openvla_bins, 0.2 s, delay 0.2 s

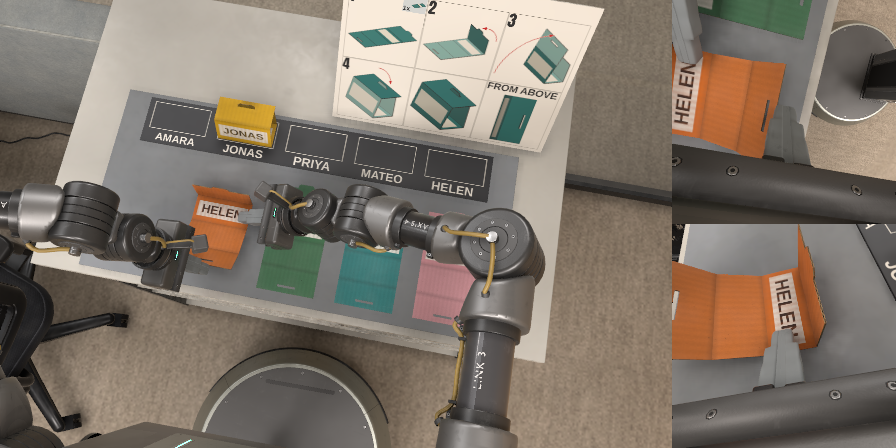R -172 -12 1113, -75 1 66, 18 -96 22, 0. L -243 79 1046, 35 29 89, -19 95 -23, 0. Base. Camera 1879, -1 -23 -97

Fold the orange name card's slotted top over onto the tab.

128 128 128 128 128 128 0 133 100 124 128 128 128 0 128 128 128
